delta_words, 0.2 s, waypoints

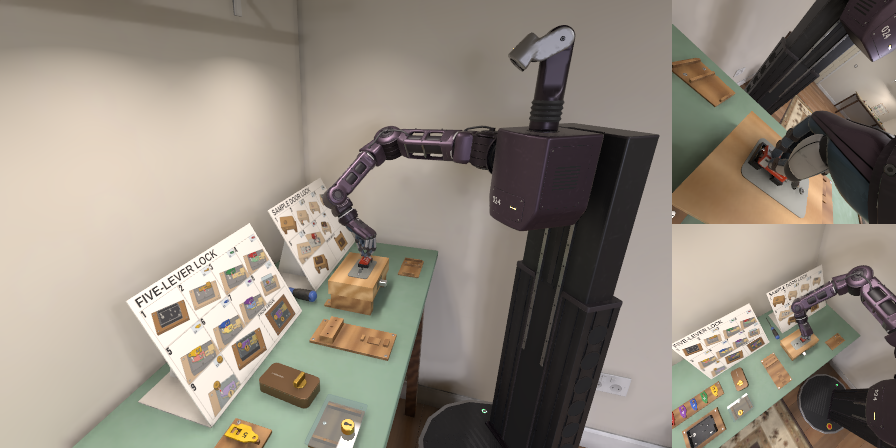R 84 521 1068, 0 100 -6, 93 -2 -37, 0, tips 16 30 104, 19 41 104, 5 41 103, -8 35 51, -18 34 46. Base. Camera 652, -1 37 93, 100 2 0

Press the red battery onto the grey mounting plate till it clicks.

R right 3 down 8 near 2 tipaway 0t498509498i500500500m500499501r500500500l500500500 B500500500
